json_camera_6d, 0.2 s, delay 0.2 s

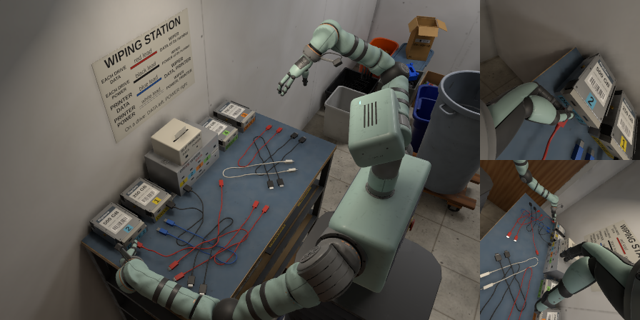R 182 -244 1313, -9 58 81, -85 38 -37, 81, tips 13 -10 103, 18 89 104, 3 90 105. L -339 277 1261, 16 -52 84, 66 -58 -49, 0, tips 21 -32 105, 13 -47 106, 6 -37 56. Base. Camera 1132, 0 -70 -71
{"right": {"position": [0.182, -0.244, 1.313], "rotation": [0.520, 0.721, -0.459, -0.850, 0.380, -0.366], "gripper": 0.081, "thumb": [0.013, -0.010, 0.103], "index": [0.018, 0.089, 0.104], "middle": [0.003, 0.090, 0.105]}, "left": {"position": [-0.339, 0.277, 1.261], "rotation": [-0.738, -0.628, -0.247, 0.655, -0.577, -0.488], "gripper": 0.000, "thumb": [0.021, -0.032, 0.105], "index": [0.013, -0.047, 0.106], "middle": [0.006, -0.037, 0.056]}, "base": [0.000, 0.000, 0.000]}

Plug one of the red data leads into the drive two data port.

{"right": {"position": [0.182, -0.244, 1.313], "rotation": [0.520, 0.721, -0.459, -0.850, 0.380, -0.365], "gripper": 0.081, "thumb": [0.013, -0.010, 0.103], "index": [0.018, 0.089, 0.104], "middle": [0.003, 0.090, 0.105]}, "left": {"position": [-0.338, 0.278, 1.262], "rotation": [-0.532, -0.749, -0.395, 0.824, -0.352, -0.444], "gripper": 0.000, "thumb": [0.017, -0.053, 0.097], "index": [0.017, -0.024, 0.096], "middle": [0.006, -0.036, 0.054]}, "base": [0.000, 0.000, 0.000]}
